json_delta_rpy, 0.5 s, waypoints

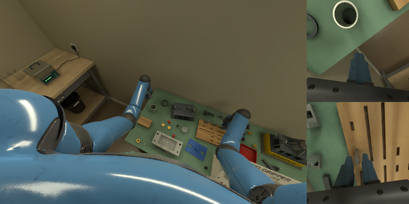R 526 -442 61, 0 -1 -100, -99 12 0, 21. L 592 216 119, 1 0 -100, -50 86 0, 0. Base. Camera 97 18 902, 51 14 -85, 27 -96 0

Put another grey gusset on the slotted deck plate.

{"right": {"position": {"x": -0.8, "y": -0.3, "z": -1.8}, "rotation": {"roll": -0.1, "pitch": -0.1, "yaw": 0.0}, "grip": 0.00}, "left": {"position": {"x": -0.2, "y": 0.1, "z": 0.0}}, "base": {"forward": 0.0, "left": 0.2, "turn_left": 0.0}}
